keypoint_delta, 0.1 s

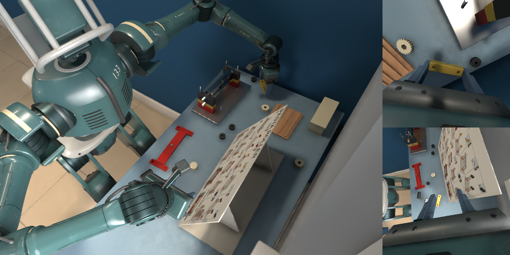R -71 672 312, 28 82 50, 83 5 -55, 50. L 253 914 898, -1 100 1, -14 -1 99, 75. Base. Camera 950, -5 80 60, 100 7 0

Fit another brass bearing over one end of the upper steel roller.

R500500500499500500499500500 L486461506491500487507500512 B500500500
